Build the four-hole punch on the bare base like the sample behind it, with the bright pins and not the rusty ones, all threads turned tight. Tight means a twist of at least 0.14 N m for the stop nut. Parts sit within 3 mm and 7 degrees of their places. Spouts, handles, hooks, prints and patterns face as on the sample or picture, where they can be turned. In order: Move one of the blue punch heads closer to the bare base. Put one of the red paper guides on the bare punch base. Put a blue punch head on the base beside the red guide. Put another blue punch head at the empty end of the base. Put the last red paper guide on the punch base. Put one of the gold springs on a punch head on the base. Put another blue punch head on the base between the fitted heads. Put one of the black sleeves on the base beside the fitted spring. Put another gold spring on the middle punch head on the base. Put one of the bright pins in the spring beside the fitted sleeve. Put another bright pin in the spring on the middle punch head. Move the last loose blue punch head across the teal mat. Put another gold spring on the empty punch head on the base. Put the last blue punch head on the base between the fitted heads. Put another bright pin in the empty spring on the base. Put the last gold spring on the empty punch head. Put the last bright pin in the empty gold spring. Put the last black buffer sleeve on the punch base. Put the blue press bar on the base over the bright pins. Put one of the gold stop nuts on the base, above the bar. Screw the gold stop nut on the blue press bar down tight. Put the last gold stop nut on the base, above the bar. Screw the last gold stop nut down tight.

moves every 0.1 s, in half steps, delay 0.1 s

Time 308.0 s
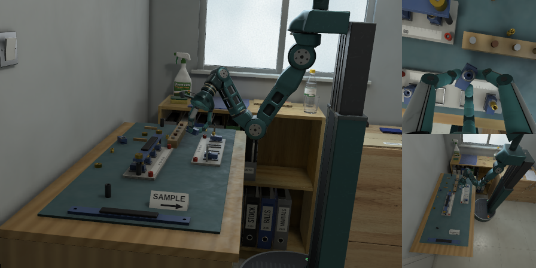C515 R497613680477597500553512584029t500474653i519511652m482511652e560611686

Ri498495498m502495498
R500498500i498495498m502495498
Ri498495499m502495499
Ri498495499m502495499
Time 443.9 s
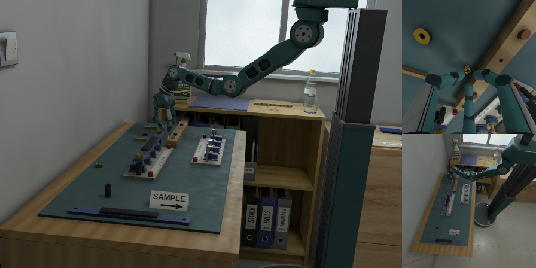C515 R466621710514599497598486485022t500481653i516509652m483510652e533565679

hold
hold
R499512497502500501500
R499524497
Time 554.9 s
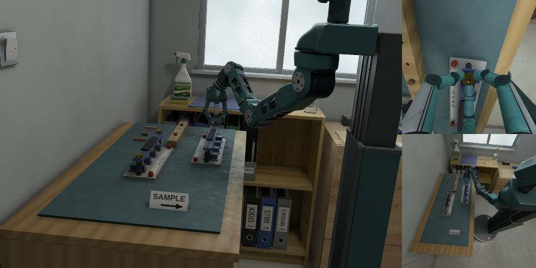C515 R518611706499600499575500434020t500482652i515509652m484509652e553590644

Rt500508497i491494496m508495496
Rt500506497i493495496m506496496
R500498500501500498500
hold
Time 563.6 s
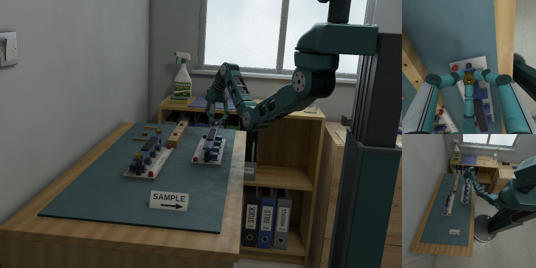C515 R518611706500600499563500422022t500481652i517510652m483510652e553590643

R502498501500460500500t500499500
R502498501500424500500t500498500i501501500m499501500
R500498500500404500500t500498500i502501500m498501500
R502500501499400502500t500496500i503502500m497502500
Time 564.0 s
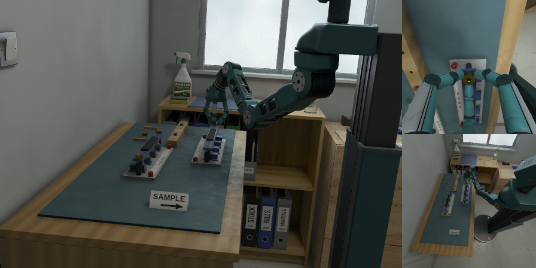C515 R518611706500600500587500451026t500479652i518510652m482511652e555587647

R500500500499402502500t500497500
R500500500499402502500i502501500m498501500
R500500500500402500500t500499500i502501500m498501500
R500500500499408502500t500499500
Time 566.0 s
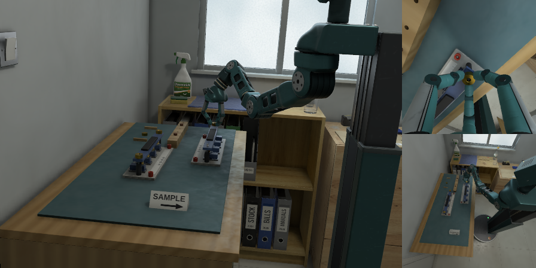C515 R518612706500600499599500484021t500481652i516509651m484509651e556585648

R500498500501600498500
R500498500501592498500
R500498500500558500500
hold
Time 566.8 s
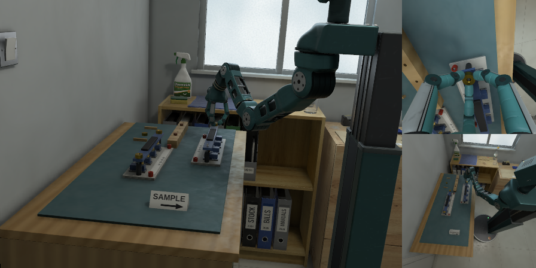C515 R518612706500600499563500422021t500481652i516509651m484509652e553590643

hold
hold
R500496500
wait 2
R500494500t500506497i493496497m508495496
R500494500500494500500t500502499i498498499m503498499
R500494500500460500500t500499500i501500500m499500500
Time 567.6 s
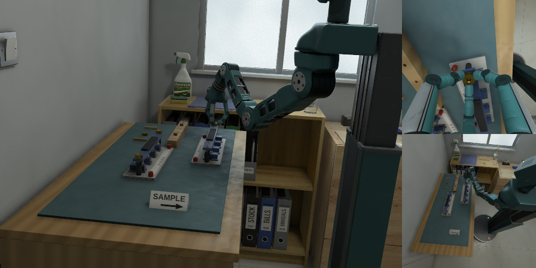C515 R518611706500600499563499423021t500481652i516509651m484509652e553590643

R500496500500422500500t500499500m499501500
R503498499499404502500t500498500i501501499m499501499
R503502499499402502500t500498500i502501500m498501500
R500502500499402502500t500497500i503502500m497502500
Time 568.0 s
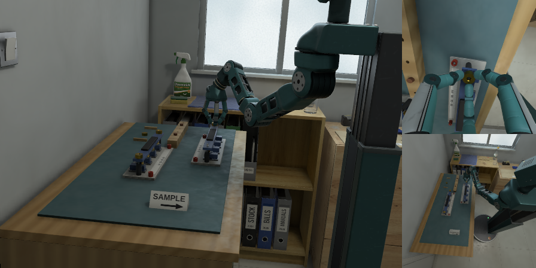C515 R518611706500600499595500468025t500479652i517510651m482510652e556585648

R500500500499400502500t500497500i502501500
R500500500499400502500
R500500500501408503500i502501500m499501500
R500498500501442503500t500499500i502501501m499501500
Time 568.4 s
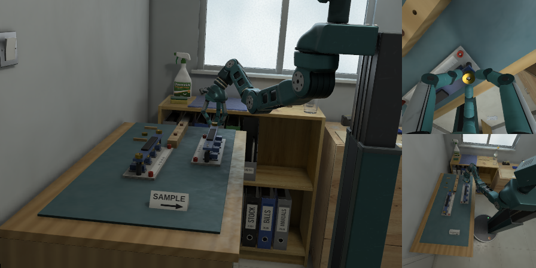C515 R518611706500600499592500540031t500476652i520511651m479512652e556570655

Ri502501501
hold
Rt500499500
hold
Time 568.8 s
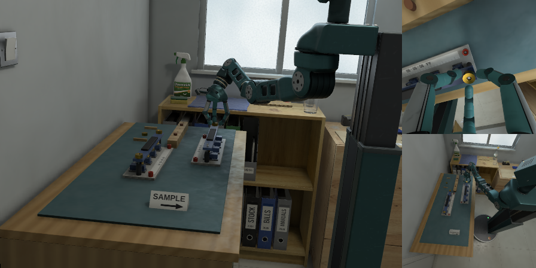C515 R518611706499600500584501555034t500474652i521512652m478513652e555568656

hold
R500502500
R499502502
R500502500
R500500500
hold
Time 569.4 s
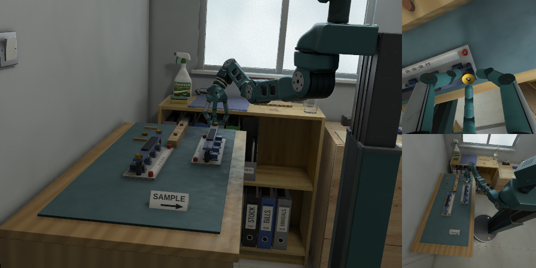C515 R518611706499600500584501555034t500474652i521512652m478513652e555568656

hold
R500500500t500504500i496498500m503498500
R500502500
Rt500504500i496498500
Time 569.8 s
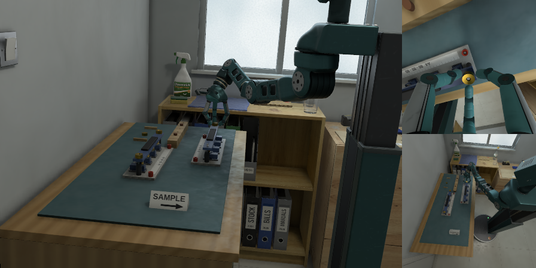C515 R518611706499600500584501555031t500476652i520512652m479512652e555567656

Rt500504500i496498500m503498500
Rt500504500i496498500m503498500
R500500500501506498500t500499500m503498500
R500500500499540497500t500501500i498499499m501499500
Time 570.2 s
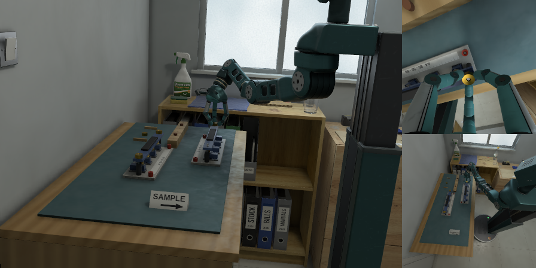C515 R518611707500600500585500553024t500479653i516509653m483510652e555568655

R500500500498578499500t500506497i493496496m505497497
R501500498500596500500t500510496i489494494m510494495
R501500498500598500500t500510495i489494494m512493493
R499500497500598500500t500509496m511493494
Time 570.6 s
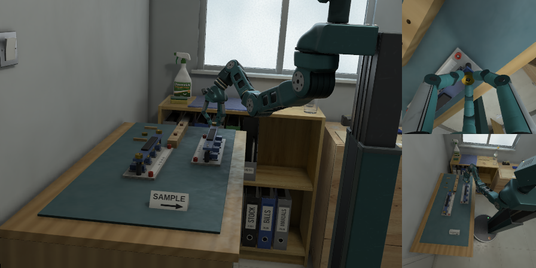C515 R518612707500600499600500493021t500480652i515508652m483510652e557582650

R499498497500600500500
R498498499501600498500
R498498499501592498500
R498498499500558500500
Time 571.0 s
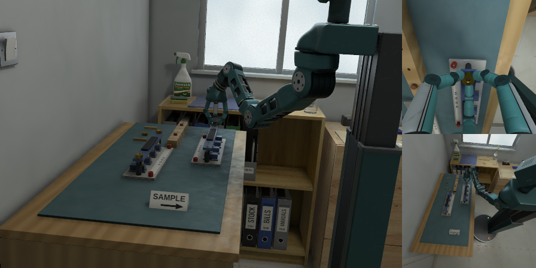C515 R518612706500600499570500429021t500481652i515509651m483510652e553590644

hold
hold
hold
Rt500504499i495497498m505496498
R498500499500500500500t500501500i499500500m501500500
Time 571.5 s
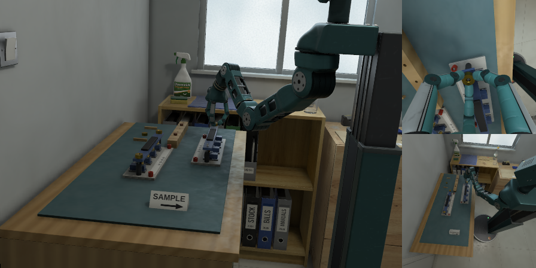C515 R518612706499600499563500422021t500480652i515509652m483510652e553590643

Rt500499500i501500500m499500500
Rt500498500i501501500m499501500
Rt500498499i501501499m498501499
Rt500497500i502501500m498501500
R500500500t500498500i503501500m498501500
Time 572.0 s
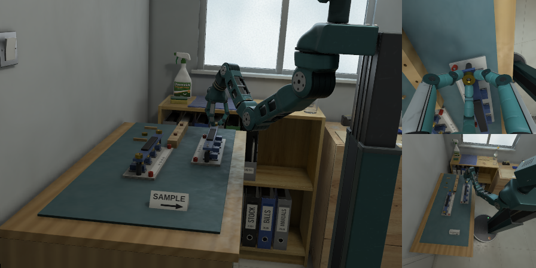C515 R518612706499600499563500422027t500477652i518510652m481511652e553590643

Ri502501500
Rt500499500i503502500m498501500
Rt500498500
R500500500500478500500i502501500m498501500
R500500500500438500500
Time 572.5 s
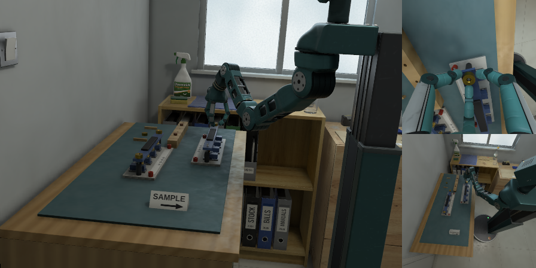C515 R518612706499600499568500426033t500475652i521512652m479512652e553590644

R502500501500410500500t500499501i501501501
R502500501500402500500
R500498500501400503500
R500498500501400503500
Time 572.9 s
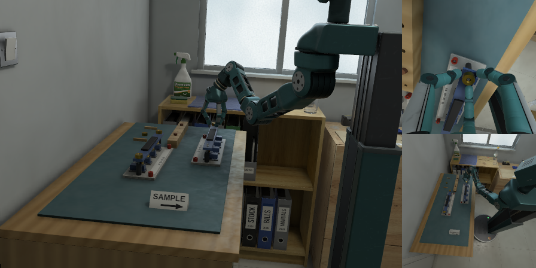C515 R518612706500600499599500487035t500474653i522513653m478513652e556584649

R500500500499400502500
R499500502500400500500
R500498500499422502500
R499498497499462502500
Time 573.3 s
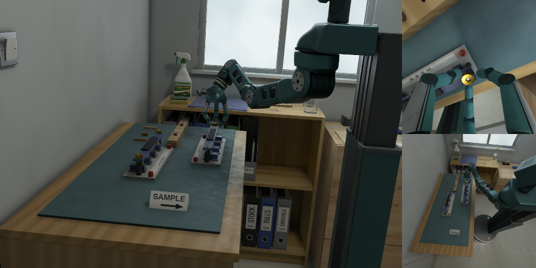C515 R518611706500600499585501553035t500474653i522513653m478513652e555568655

hold
hold
R500502500500500500500
hold
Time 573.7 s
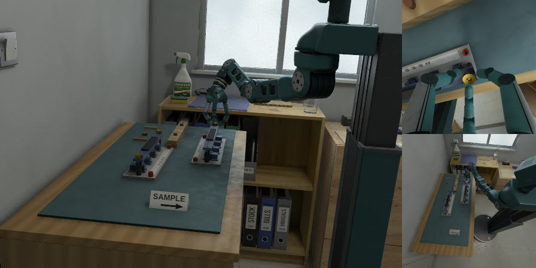C515 R518611706499600499583501556035t500474653i522513653m478513652e555567656

hold
Rt500506500i495497500m503498501
R500502500
Rt500506499i495497499m504498500
Rt500505500i495497500m505497500
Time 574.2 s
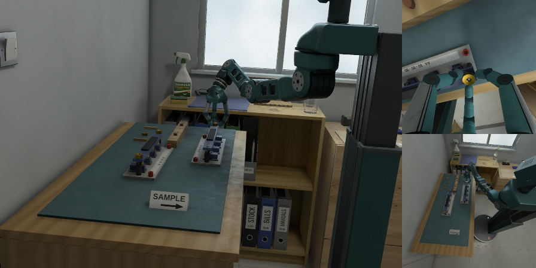C515 R518612706499600499583501556027t500479653i518511653m480511653e555567656

Rt500503499i495497498m504498498
R500500500500506500500t500509496i489493494m511494495
R502502501501540498500t500513493i483490490m516491491
R502500501501576498500t500512494i486492492m513493493
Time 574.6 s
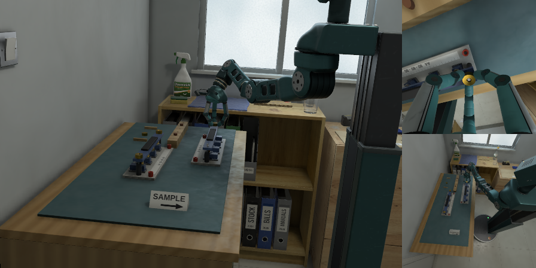C515 R518612706499600499583501555021t500481653i516509653m483510652e555567656

R502500501500594500500t500513493i483490490m515491491
R502500501500598500500t500516492i481489488m518490489
R500500500500600500500i480488487m519489488
R503500499500602500500t500517491i478487485m521488487
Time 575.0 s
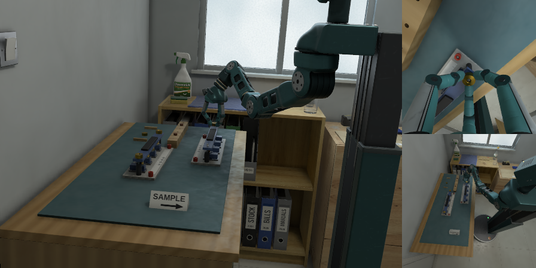C515 R517612707500600500599500487021t500483651i516509652m483510652e556585648

R504500495498602499500t500515492i476486485m523486486
R504498495498598499500
R502498494499564497500i478488486m525486485
R502498494501524498500
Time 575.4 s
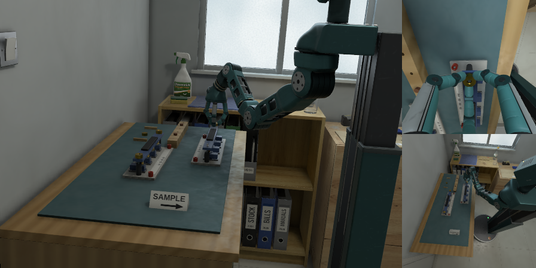C515 R518612707499600499567500426019t500484651i515509651m482510652e553590644

R501498496501504498500i478488486
hold
Rt500512494i482491489m520489489
Rt500504498i493496497m508496497
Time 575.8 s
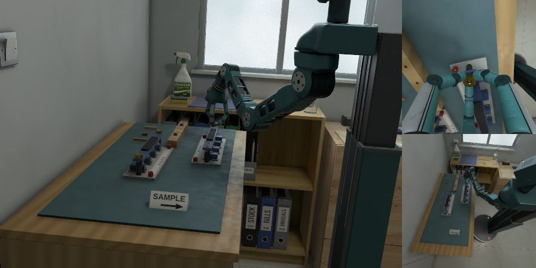C515 R518612707499600500563500422020t500484651i515509651m482510652e553591643

R502496494t500499500i501500500m499500500
Rt500499500
R499496496498494499500t500499500i501501500m499501500
R499498497498462499500t500499499i502501500m498501500
R501500498500426500500t500498499i503502500m497502500
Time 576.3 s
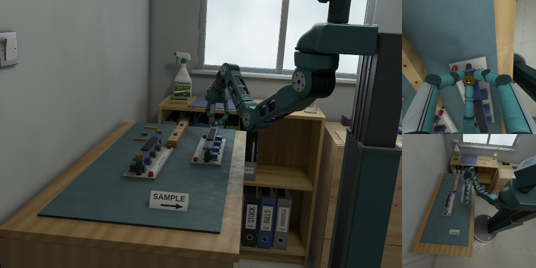C515 R518612706500600499566500425025t500481652i517510652m481511652e553590644

R500500500500406500500t500498499m498501500
R502500501500402500500
R500498500499402502500
R500498500499402502500t500498501i501501500
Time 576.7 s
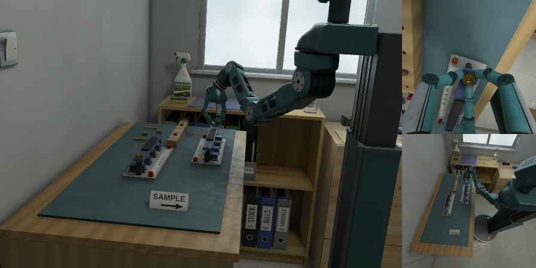C515 R518612706501600499599499484030t500478651i520511652m479512652e556583650

R499498502501404503500
R499500502501408503500t500498501i502501500
R500500500499438502500t500498500m499500500
Rt500498500
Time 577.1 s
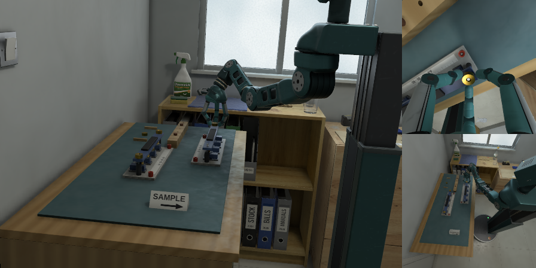C515 R518612706500600500587501549032t500476652i521512652m479512652e555569655

hold
Rt500499501
Rt500501501i499499501m501499501
Rt500504500i497498500m504498500
R500504500t500505500i496498500
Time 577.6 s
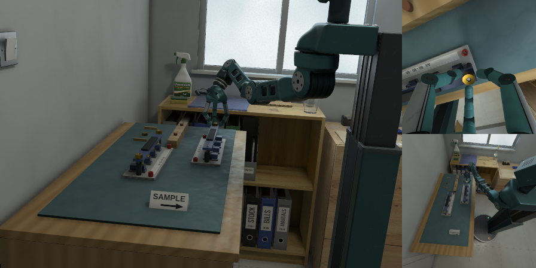C515 R518612706499600499585501553032t500476653i521512652m479512653e555568655

Rt500505500i496497500m505497500
Rt500505500i496498500m504498500
Rt500502500i498499500m501500500
R500500500500504500500t500506497i492496496m509495495
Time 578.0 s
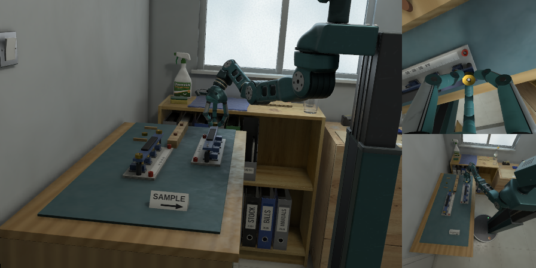C515 R518612706499600499585501553024t500480653i517510653m482510653e555568655

R502500501501536498500t500512494i485491491m516491491
R502500501501574498500t500513493i484491491m517490490
R498500499500594500500t500516492i484491491m519489488
R499500497500598500500t500518491i484491490m518489489
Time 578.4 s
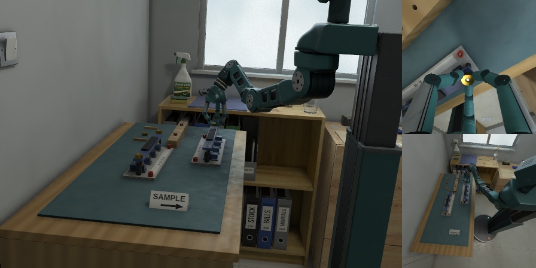C515 R518612707500600499599500512020t500480652i514508651m485509651e556579652

R498500499500598500500t500516492i486492492m516490491
R498500499500598500500t500518492i483490490m517489490
R498500499500600500500t500519490i481488488m520488488
R498500499501594498500i482489489m521487487
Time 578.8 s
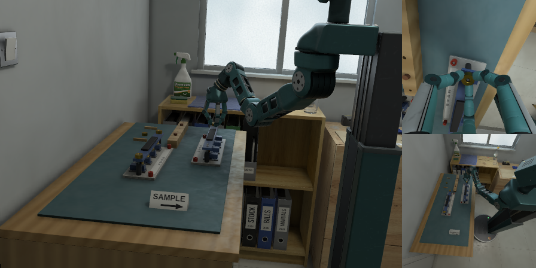C515 R518612706499600499582500443019t500481652i514508651m484509652e555589645

R498500499501562498500t500516491i484490490m519488488
R500500500500526500500t500518491i481488488m521487487
Ri481488488m522486486
Ri482489489m522486486
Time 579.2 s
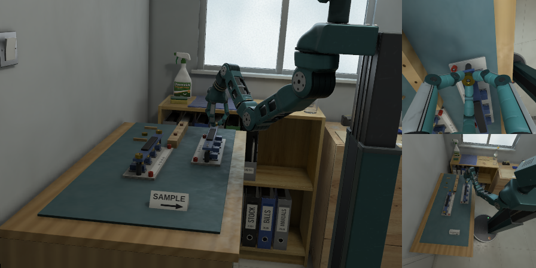C515 R518612707499600499563500422020t500482651i514508651m483510652e553591643

R496500499t500514493i486491491m518488489
R496498499t500506498i495497498m507495497
R496496499t500499500i501500500m500500501
Rt500499500i501501500m499500500
R498498499500496500500t500498499i501501499m499501499
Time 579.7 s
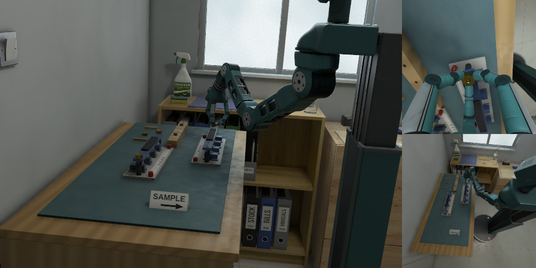C515 R518612707499600499563500422024t500480652i516509652m481511653e553590643

R499500497500462500500t500498499i501500499m499501499
R501500498500424500500t500497500i501501500m497502500
R502498501500404500500i501501499m498501500
R501500503500398500500
